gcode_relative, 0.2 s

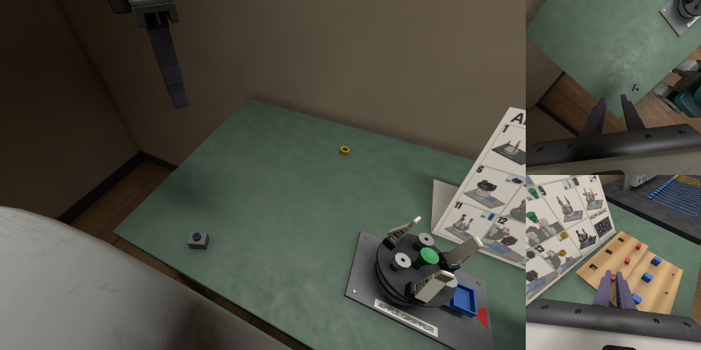R 421 -447 62, 35 -61 -71, -87 -50 0, 12. L 400 329 307, 0 0 -100, -61 -79 0, 36. Base. Camera 140 35 512, 59 29 -76, 44 -90 0

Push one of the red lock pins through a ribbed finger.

T1 G91 G1 X1.8 Y6.7 Z19.3 A2.9 B2.0 C0.1 S0.0
